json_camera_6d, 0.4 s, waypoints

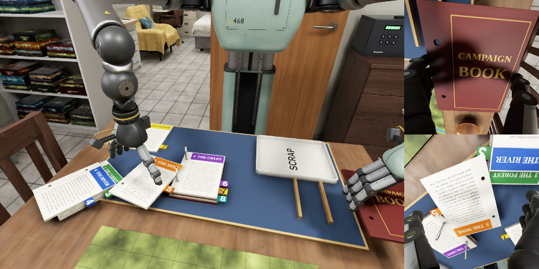R -175 86 646, 2 84 54, -73 -36 58, 126, tips 0 -90 136, 23 89 137, 0 89 137, -23 89 137. L 384 141 490, -3 84 55, 98 14 -16, 126, tips 0 78 144, 23 -72 146, 0 -72 146, -23 -72 146. Base. Camera 506, -1 -84 -54
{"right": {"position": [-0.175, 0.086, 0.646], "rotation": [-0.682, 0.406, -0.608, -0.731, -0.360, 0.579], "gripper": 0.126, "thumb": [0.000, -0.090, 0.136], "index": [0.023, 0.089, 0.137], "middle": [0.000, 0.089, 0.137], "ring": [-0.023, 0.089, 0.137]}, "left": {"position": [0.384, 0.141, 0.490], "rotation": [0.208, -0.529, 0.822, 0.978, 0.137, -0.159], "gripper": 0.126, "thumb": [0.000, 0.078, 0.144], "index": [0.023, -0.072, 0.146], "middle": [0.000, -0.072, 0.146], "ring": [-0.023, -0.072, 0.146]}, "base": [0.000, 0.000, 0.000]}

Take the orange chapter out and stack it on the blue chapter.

{"right": {"position": [-0.160, 0.097, 0.649], "rotation": [-0.702, 0.404, -0.586, -0.712, -0.365, 0.600], "gripper": 0.126, "thumb": [0.000, -0.093, 0.134], "index": [0.023, 0.091, 0.136], "middle": [0.000, 0.091, 0.136], "ring": [-0.023, 0.091, 0.135]}, "left": {"position": [0.384, 0.141, 0.490], "rotation": [0.208, -0.529, 0.822, 0.978, 0.137, -0.159], "gripper": 0.117, "thumb": [0.000, 0.058, 0.150], "index": [0.023, -0.063, 0.148], "middle": [0.000, -0.061, 0.149], "ring": [-0.023, -0.063, 0.148]}, "base": [0.000, 0.000, 0.000]}
